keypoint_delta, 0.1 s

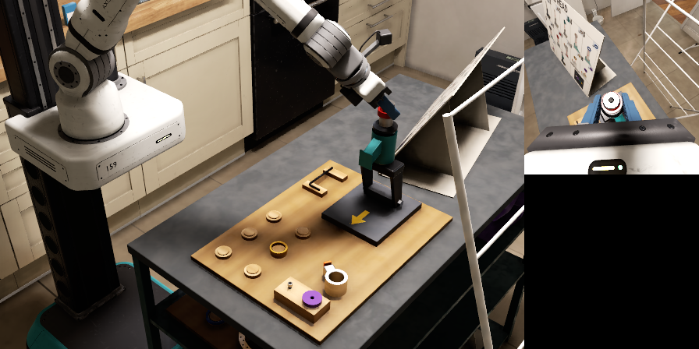R 245 691 1198, 60 76 25, 39 0 -92, 36. Base. Camera 969, -1 58 81, 100 2 0

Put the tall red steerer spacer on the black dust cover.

R500517500513501466485501533
